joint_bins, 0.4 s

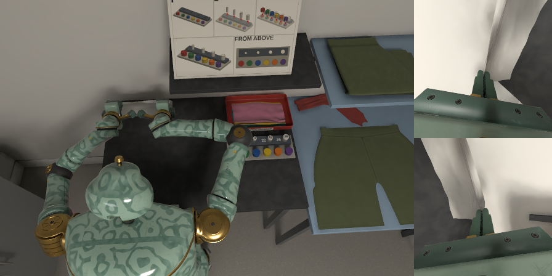R joints 114 27 -96 109 64 -97 30, 665 -77 186, 87 0 -50, 50 0 87, 2. L joints 75 23 -49 113 52 -113 0, 666 118 186, 86 -1 -51, -51 -1 -86, 3. Torso joints 173. Base. Camera -41 -211 1197, 46 -3 -89, -6 -100 0

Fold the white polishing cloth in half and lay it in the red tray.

130 129 124 129 126 131 129 0 127 129 127 128 126 131 127 12 129 128 128 128
